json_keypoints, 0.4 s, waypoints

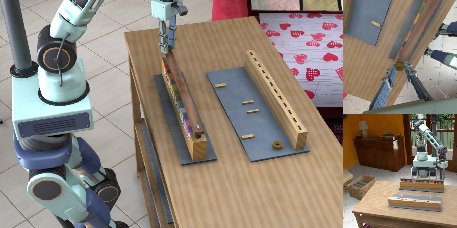R 398 242 149, 0 0 -100, -76 -65 0, 27. Base. Camera 57 -1341 1169, 17 76 -63, 97 -23 -1
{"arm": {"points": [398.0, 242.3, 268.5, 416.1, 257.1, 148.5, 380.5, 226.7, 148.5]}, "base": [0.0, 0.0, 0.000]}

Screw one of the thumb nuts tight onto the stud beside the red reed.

{"arm": {"points": [398.1, 242.3, 268.3, 408.0, 244.1, 148.3, 388.4, 239.8, 148.3]}, "base": [-0.1, 0.0, 0.000]}
